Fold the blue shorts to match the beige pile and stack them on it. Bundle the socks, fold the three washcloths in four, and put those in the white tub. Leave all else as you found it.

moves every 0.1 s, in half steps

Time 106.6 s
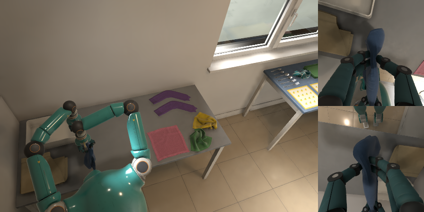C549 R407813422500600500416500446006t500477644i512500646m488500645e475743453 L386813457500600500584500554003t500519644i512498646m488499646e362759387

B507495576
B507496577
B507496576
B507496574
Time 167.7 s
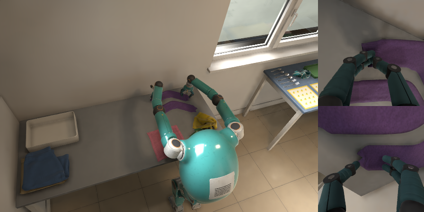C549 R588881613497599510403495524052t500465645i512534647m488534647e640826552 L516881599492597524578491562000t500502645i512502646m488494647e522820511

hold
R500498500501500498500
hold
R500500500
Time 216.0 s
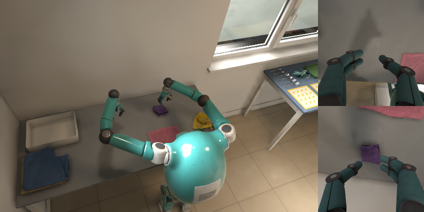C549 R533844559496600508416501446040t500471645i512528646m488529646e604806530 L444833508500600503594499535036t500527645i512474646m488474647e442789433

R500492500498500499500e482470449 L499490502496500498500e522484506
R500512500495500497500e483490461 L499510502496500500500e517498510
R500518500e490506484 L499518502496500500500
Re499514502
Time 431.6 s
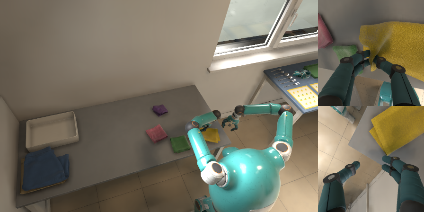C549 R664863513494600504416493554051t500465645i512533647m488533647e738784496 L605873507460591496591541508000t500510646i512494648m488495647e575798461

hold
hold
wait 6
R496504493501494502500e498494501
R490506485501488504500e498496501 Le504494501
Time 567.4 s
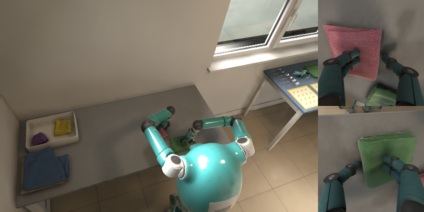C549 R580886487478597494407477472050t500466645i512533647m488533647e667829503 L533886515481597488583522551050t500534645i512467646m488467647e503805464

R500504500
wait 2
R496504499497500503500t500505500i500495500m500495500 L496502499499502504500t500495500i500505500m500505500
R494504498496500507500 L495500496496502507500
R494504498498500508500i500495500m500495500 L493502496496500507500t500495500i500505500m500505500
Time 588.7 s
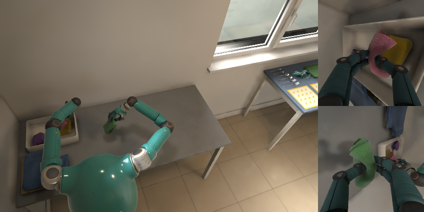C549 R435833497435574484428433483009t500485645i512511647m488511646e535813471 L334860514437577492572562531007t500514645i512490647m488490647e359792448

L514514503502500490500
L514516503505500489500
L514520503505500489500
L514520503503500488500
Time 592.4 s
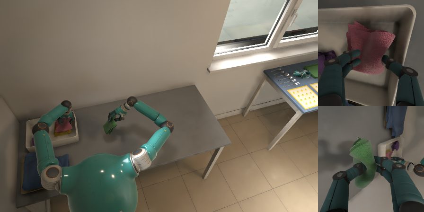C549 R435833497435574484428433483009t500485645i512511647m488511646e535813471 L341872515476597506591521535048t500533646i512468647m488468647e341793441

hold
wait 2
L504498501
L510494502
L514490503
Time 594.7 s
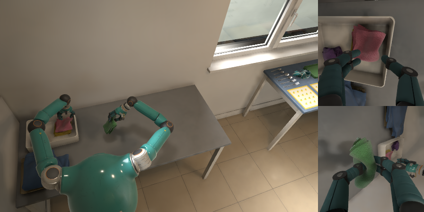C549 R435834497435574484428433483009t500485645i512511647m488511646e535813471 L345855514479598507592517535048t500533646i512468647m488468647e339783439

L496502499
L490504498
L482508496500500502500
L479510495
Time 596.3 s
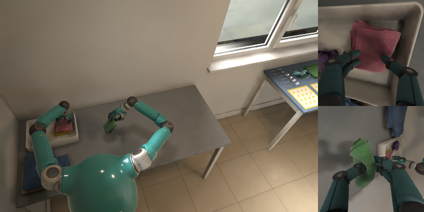C549 R435833497435574484428433483009t500485645i512511647m488511646e535813471 L339871513476597506592520535048t500533646i512468647m488468647e338792439

L508516502
L506510501
L504506501
L502504500
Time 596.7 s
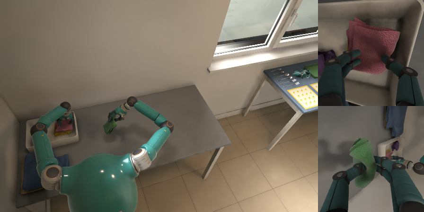C549 R435833497435574484428433483009t500485645i512511647m488511646e535813471 L340873513476597506592520535048t500533646i512468647m488468647e339794440

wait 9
Lt500501500
hold
hold
hold
hold
L500488500
L500472500
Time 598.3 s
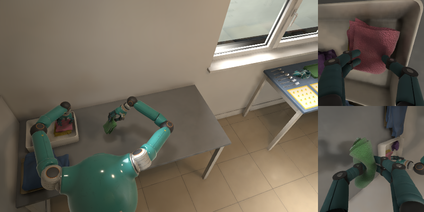C549 R435834497435574484428433483009t500485645i512511647m488511646e535813471 L340872513476597506592520535048t500534646i512468647m488468647e339793440

L498458500
L496448499500498500500e497466495
L493440496499490496500t500499500e497464495
L489434493498482489500
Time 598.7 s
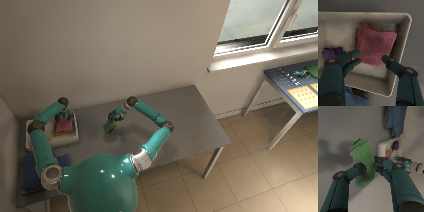C549 R435833497435574484428433483009t500485645i512511647m488511646e535813470 L339860513478597505590519539048t500533646i512468647m488468647e338787438

L483438486497476485500
L478440479497474485500
L476444472497474487500
L473446467499476487500
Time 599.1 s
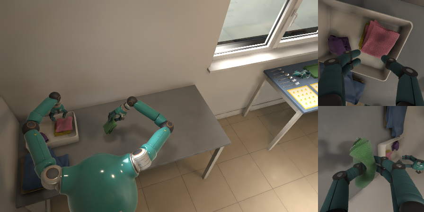C549 R435833497435574484428433483009t500485645i512511647m488511646e535813470 L334847507488599500583510555048t500533646i512468647m488468647e334781434

L470452462499478487500
L466456459497478487500
L464460459496480489500
L465464457498480489500
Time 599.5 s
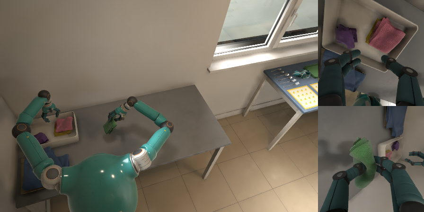C549 R435833497435574484428433483009t500485645i512511647m488511646e535813470 L328839500496600498575505566048t500533646i512468647m488468647e326776427

L465470457498482489500
L468476460498484491500
L475482467497488493500
L483486477499492496500
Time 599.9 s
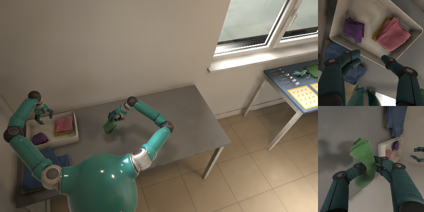C549 R435833497435574484428433483009t500485645i512511647m488511646e535813470 L321833491503600497567500575048t500533646i512468647m488468647e319773418

L491492488
hold
hold
L500500502
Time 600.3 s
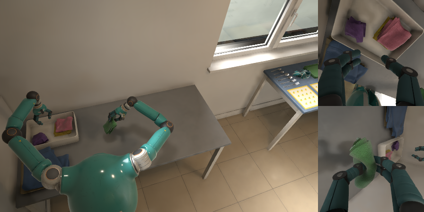C549 R435833497435574484428433483009t500485645i512511647m488511646e535813470 L320832490503600497566500575048t500533646i512468647m488468647e318773417

hold
L500500500500498500500
L499498496500494500500
L496496491500488500500
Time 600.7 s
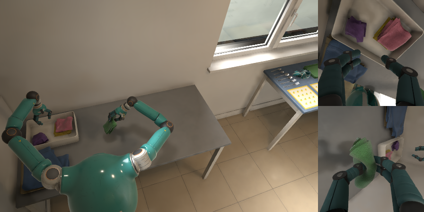C549 R435833497435574484428433483009t500485645i512511647m488511646e535813470 L320832489503600497564500576048t500533646i512468647m488468647e318773417

L491494486500480500500
L490494483500476500500
L488492481500472500500
L489490479500468502500
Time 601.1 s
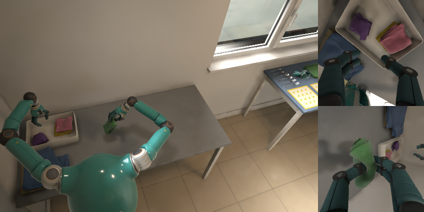C549 R435833497435574484428433483009t500485645i512511647m488511646e535813470 L318830485504600497548500588048t500533646i512468647m488468647e316772413

L487490476501468502500
L487490476501468502500e489484475
L487490478500468502500
L489490479500468500500
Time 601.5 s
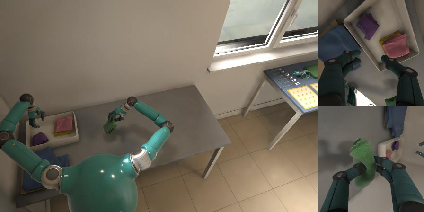C549 R435834497435574484428433483009t500485645i512511647m488511646e535813471 L315828481503600498525501597048t500533646i512468647m488468647e314769407

L489490477500468500500
L487490476500468502500
L487490478500468502500
L487490478500468502500
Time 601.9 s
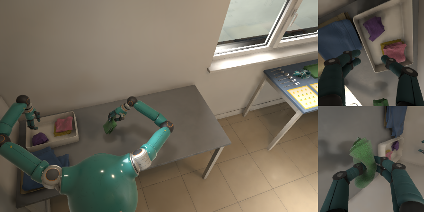C549 R435833497435574484428433483009t500485645i512511647m488511646e535813471 L313826476502600499504501600048t500533646i512468647m488468647e311767402

L487490476500468502500
L489490477500468502500
L489490479502468500500
L487492478502468500500
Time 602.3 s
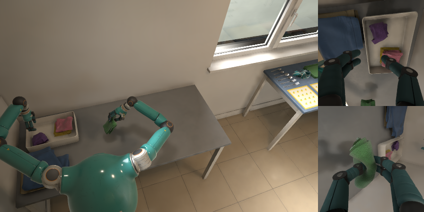C549 R435833497435574484428433483009t500485645i512511647m488511646e535813471 L310824471502600500477500597048t500533646i512468647m488468647e310766397

L487492476500468502500
L489490477500470502500
L488490481500470502500
L490492483500474502500
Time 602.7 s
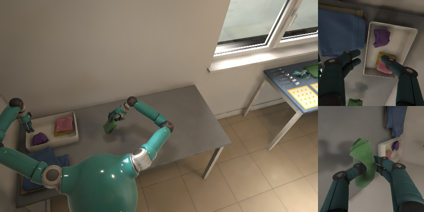C549 R435833497435574484428433483009t500485645i512511647m488511646e535813471 L307822466500600500455500589048t500533646i512468647m488468647e308766392

L491494486500480500500
L494494488500484500500
hold
hold
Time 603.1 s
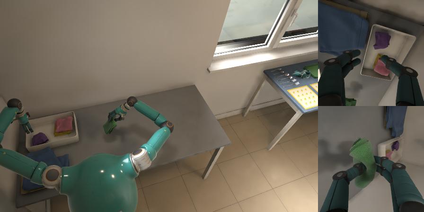C549 R435833497435574484428433483009t500485645i512511647m488511646e535813471 L306821464500600500447500585048t500533646i512468647m488468647e308765390

hold
hold
L501500502e504492501 B500500501
L506500508 B500501503
L510500511500502500500 B500502505
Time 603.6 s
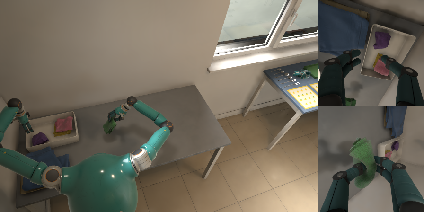C549 R435833497435574484428433482009t500485645i512511647m488511646e535813471 L306821465500600500447500585048t500533646i512468647m488468647e308764390

L511502513 B501502507
L515500516500504500500 B501502508
L518500519500504500500 B501503509
L522500520500504500500 B501504511
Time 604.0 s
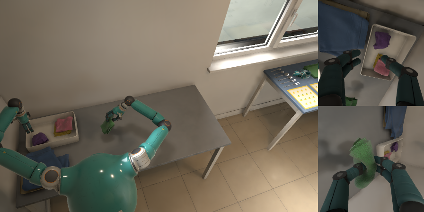C549 R430834497435574482428433481009t500485645i512511647m488511646e532813473 L306821465500600500447500585048t500533646i512468647m488468647e308764390

L524500521500506500500 B501504512
L526500526500506500500 B501505514
L531500530500506500500 B501505515
L533500530502506501500 B502505516
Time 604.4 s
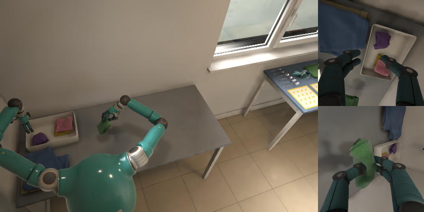C549 R423833496436574479429433478009t500485645i512511647m488511646e526813477 L306821465500600500447500585048t500533646i512468647m488468647e307764390

L532500531502508501500 B502506517
L535500534500508500500 B502507519
L536500537500508500500 B501507520
L540500537500508500500 B501507521
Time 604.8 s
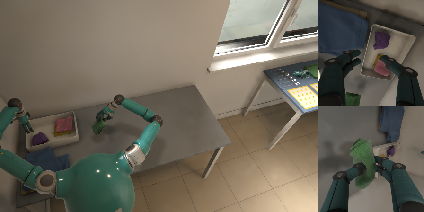C549 R413834495438574476430433474009t500485645i512511647m488511646e517813481 L306821465500600500447500585048t500533646i512468647m488468647e306764390

L543500539500508500500 B502507521
L544500541500508500500e521494540 B502507522
L543500543500510500500e522494541 B502507523
L545498543500510500500e523496542 B502508524
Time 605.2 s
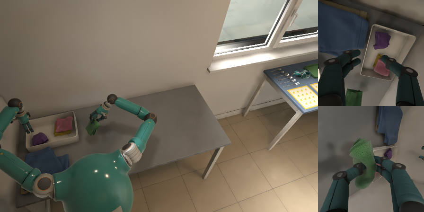C549 R404834493439574472432433470009t500485645i512511647m488511646e507813486 L306821465500600500447500585048t500533646i512468647m488468647e306763390

L547498543500510500500 B502508524
L548500544500510500500 B502508524
L547502545500510500500 B502508524
L549500545500510500500 B502508525
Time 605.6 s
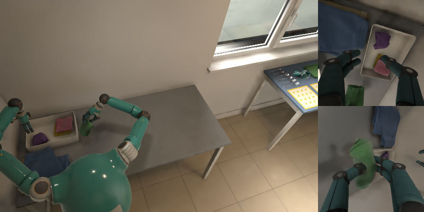C549 R390834490442574467435433464009t500485645i512511647m488510646e495813490 L306821465500600500447500585048t500533646i512468647m488468647e307763390

L549500544501510498500 B502508525
L548500545501510498500 B502509524
L547500546502508501500 B503509524
L546500544502508501500 B503508524
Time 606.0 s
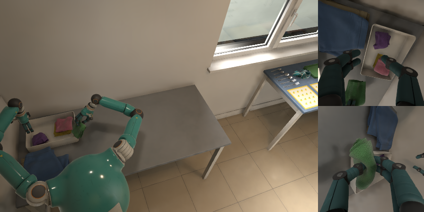C549 R378833485444574463438433459009t500485645i512511647m488510646e483813494 L306821465500600500447500585048t500533646i512468647m488468647e308764390

L546500543500510500500 B502508524
L546500543500510500500 B501508523
L545498541500510500500 B502507523
L543498540500508500500 B502507522
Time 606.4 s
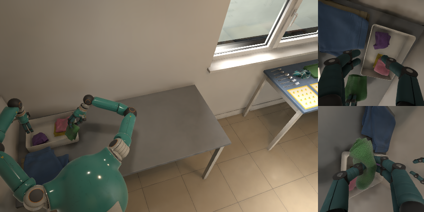C549 R369833481447574460440433456009t500485645i512511647m488510646e471813497 L306821465500600500447500585048t500533646i512468647m488468647e310765390

L542500541500508500500 B502507521
L539502538500508500500 B502507520
L537498534502508501500 B502507520
L536500532502508501500 B501506519
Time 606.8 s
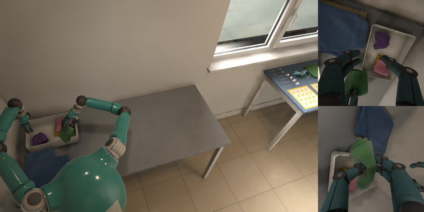C549 R359833477449574456443433452009t500485645i512511647m488510646e460813498 L306821465500600500447500585048t500533646i512468647m488468647e312766390

L534500531500506500500 B501505517
L532500530500506500500 B501505515
L529498528500506500500 B502505514
L524500524500506500500 B502505514
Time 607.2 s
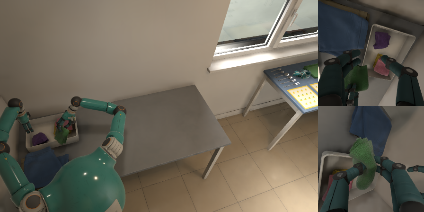C549 R351833472452574454446433449009t500485645i512511647m488510646e452813499 L306821465500600500447500585048t500533646i512468647m488468647e315768391

L521500522500504500500 B501504512
L520500519500504500500 B501503511
L520500517500504500500 B501503509
L516500515 B500503507
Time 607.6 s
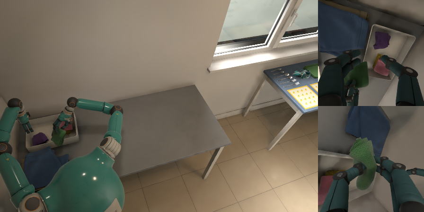C549 R347833469453574452448433447009t500485645i512511647m488510646e446813500 L306821465500600500447500585048t500533646i512468647m488468647e317769391

L510502510500502500500 B500502505
L508500506 B500501504
B500501503
L501500504
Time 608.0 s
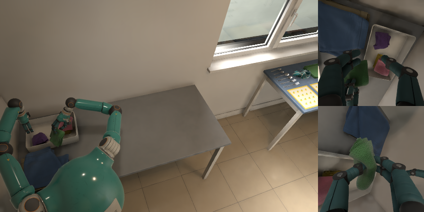C549 R346833468454574452448433447009t500485645i512511647m488510646e444813499 L306821464500600500447500585048t500533646i512468647m488468647e318769391

hold
hold
hold
hold
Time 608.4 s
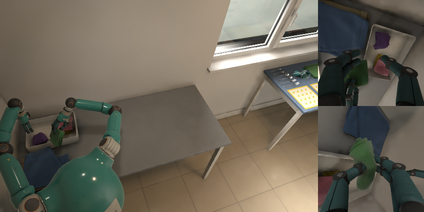C549 R346833468454574452448433447009t500485645i512511647m488510646e444813499 L306821465500600500447500585048t500533646i512468647m488468647e319769391

hold
hold
hold
hold
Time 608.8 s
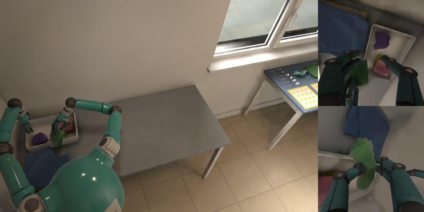C549 R345833468454574452448433447009t500485645i512511647m488510646e444813499 L306821464500600500447500585048t500533646i512468647m488468647e319769391

hold
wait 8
R494500511500502500500
R488500523501506501500
R483500534501508501500
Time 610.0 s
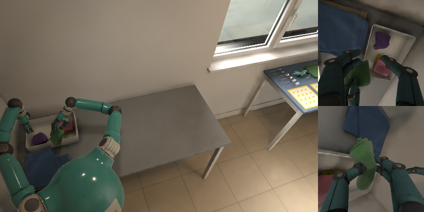C549 R344834470452574453447433448009t500485645i512511647m488510646e444813499 L306821464500600500447500585048t500533646i512468647m488468647e319769391

R478500541503512503500
R470500546503514503500
R466502551504516501500
R461502549504516501500
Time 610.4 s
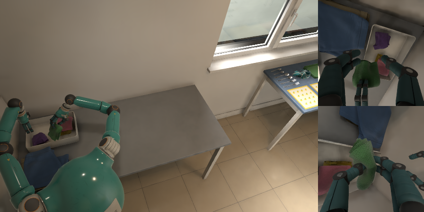C549 R338834480447574459443433452009t500485645i512511647m488510646e441813499 L306821464500600500447500585048t500533646i512468647m488468647e319769391

R458502549503516503500
R456502546504518504500
R456504543506518503500
R451504539506518503500
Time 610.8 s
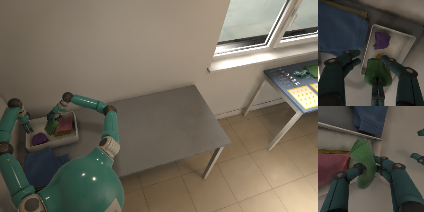C549 R330834489442574467439433457008t500485645i512511647m488510646e434812499 L306821465500600500447500585048t500533646i512468647m488468647e319769391

R449506536506516503500
R446508531506514503500
R443510525504514501500e456492490
R442512521504512501500
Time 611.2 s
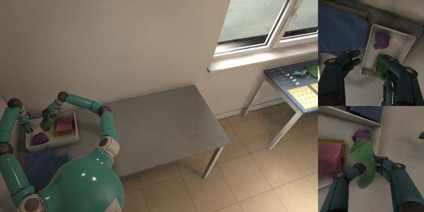C549 R317836497437574477435434462008t500485645i512510647m488510646e425812497 L306821465500600500447500585048t500533646i512468647m488468647e319769391

R442514518506512503500
R442520515506512503500
R442520512503512503500
R442524509503510503500
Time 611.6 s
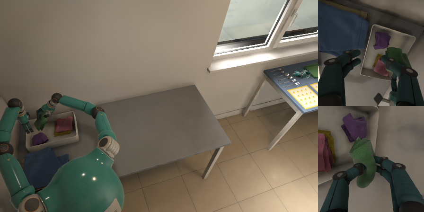C549 R304840501434574484434434466008t500485645i512510647m488510646e414812493 L306821465500600500447500585048t500533646i512468647m488468647e319769391

R446530508504510501500
R458536505
R467536504501504501500
R477534503
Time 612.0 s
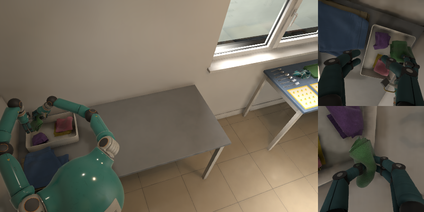C549 R294847502433574488432434468008t500485645i512510647m488510646e404813488 L306821464500600500447500585048t500533646i512468647m488468647e319769391

R483526500
R492514500500502500500
R497504500
hold
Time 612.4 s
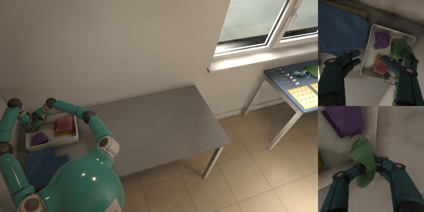C549 R292851502433574489432434468008t500485645i512510647m488510646e402815486 L306821464500600500447500585048t500533646i512468647m488468647e319769391

hold
hold
hold
hold
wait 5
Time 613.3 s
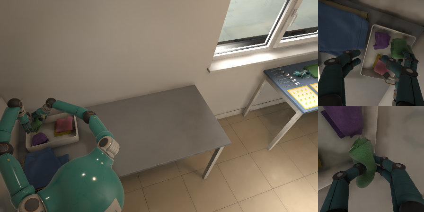C549 R292851502433574489432434468008t500485645i512510647m488510646e402815486 L306821464500600500447500585048t500533646i512468647m488468647e319769391

R500502497
R499504493
R497508489499500499500
R497512486497500500500
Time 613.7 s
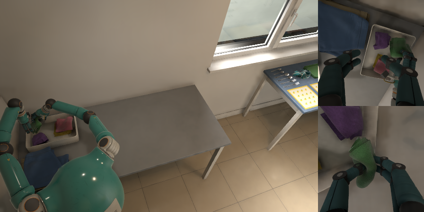C549 R291852500433574488432434469008t500485645i512510647m488510646e402815485 L306821464500600500447500585048t500533646i512468647m488468647e319769391

R499518493497500500500
R500522503497500500500
R501522510
R501522510497500500500
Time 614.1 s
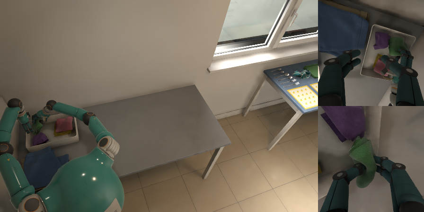C549 R291857501433573487432433470008t500485645i512510647m488510646e402817485 L306821465500600500447500585048t500533646i512468647m488468647e319769391

R503524509
R504524507
R508524509500500497500
R508520509501500496500
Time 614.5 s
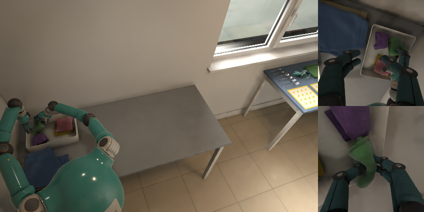C549 R293862503434574486431434470008t500485645i512510647m488510646e401819484 L306821465500600500447500585048t500533646i512468647m488468647e319769391

R510520507503500494500
R511520506501500493500
R511520506501500493500
R510516504501500496500
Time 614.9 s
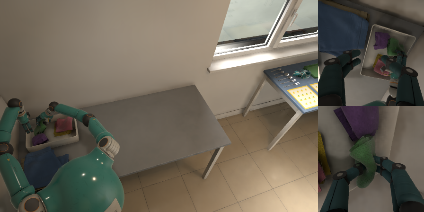C549 R295866504437577487429437469008t500485645i512510647m488510646e401820483 L306821464500600500447500585048t500533646i512468647m488468647e319769391

R508512503501500496500
R506508503
R503504503
hold
